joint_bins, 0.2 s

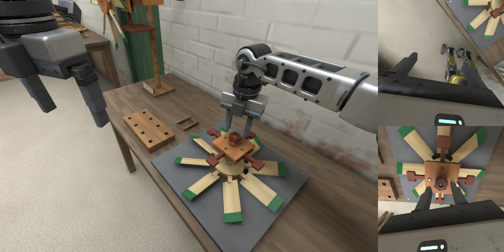R joints 91 -2 -92 50 -88 89 67, 540 24 203, 1 0 -100, -25 -97 0, 46. L joints 5 120 23 127 -50 92 -137, 278 294 376, 0 0 -100, 0 -100 0, 110. Torso joints 454. Base. Camera 120 29 538, 73 26 -63, 34 -94 0

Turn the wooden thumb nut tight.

137 127 132 126 132 137 127 106 128 128 128 128 128 128 128 255 128 128 128 128
